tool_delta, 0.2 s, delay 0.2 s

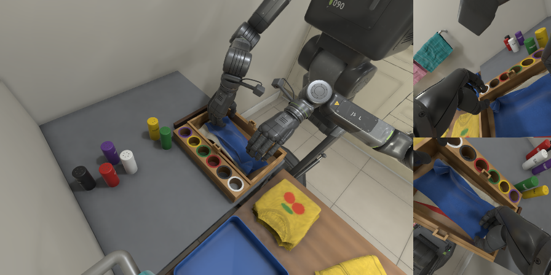R 124 556 537, 36 88 31, -67 47 -57, 30, tips 17 28 124, 21 73 126, 4 73 126, -12 73 122, -28 75 109. L 184 500 361, -31 93 -22, 71 37 60, 24, tips 15 -27 124, 21 -66 125, 4 -66 125, -13 -67 122, -27 -69 109. Base. Camera 608, 6 78 62, 100 -8 0

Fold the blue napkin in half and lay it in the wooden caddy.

R501510493487500500507t498494501i500500500m500500500r500500500l500500500 L500500500500500500499t500500500i500500500m500500500r500500500l500500500 B500500500
